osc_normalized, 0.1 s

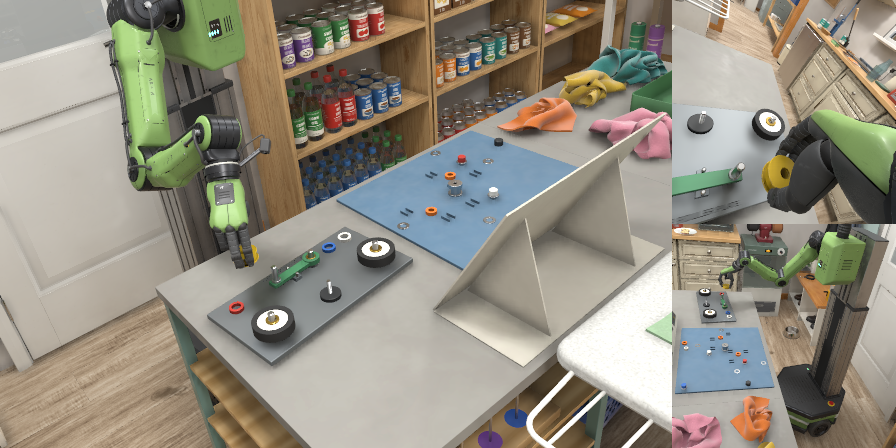R 544 -353 103, 0 0 -100, 74 -67 0, 33, tips 15 21 124, 24 69 125, 7 70 125, -11 43 56. Base. Camera 1370 -888 760, -62 57 -54, 73 67 -12

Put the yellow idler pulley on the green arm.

[0.007, 0.001, 0.001, 0.000, 0.000, 0.000, 0.61, 0.000, 0.000, 0.000, 0.000, 0.000, 0.000, 0.000, 0.000, 0.000, 0.000, 0.000, 0.000, 0.006, 0.000, 0.005]
